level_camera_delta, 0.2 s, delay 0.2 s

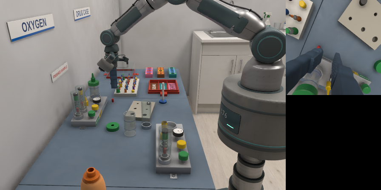R -156 430 1129, 1 100 -1, 15 -1 -99, 26. Base. Camera 549, -1 40 92, 100 2 0

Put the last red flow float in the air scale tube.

R482566543500477501500 B500500500
